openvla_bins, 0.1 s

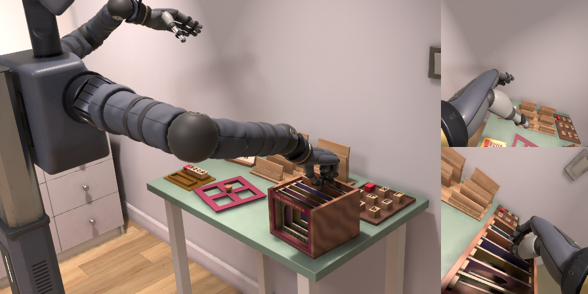R 260 95 1383, 24 85 47, 78 -46 43, 2, tips 15 38 124, 24 55 126, 6 55 125, -10 42 56, -22 42 51. L -91 -346 1633, 80 61 -1, -37 47 -80, 96, tips 15 12 123, 21 -106 124, 4 -106 125, -13 -107 122, -28 -104 102. Base. Camera 765, -8 -92 -38

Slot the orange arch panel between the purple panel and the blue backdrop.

126 117 125 127 127 127 14 128 129 128 128 127 128 128 127 128 128 128 128 128 128 128 128 128 128 128 128 128 255 128 128 128 128 128 128 128 128 128 128 128 128 128 128 128 128 128 128
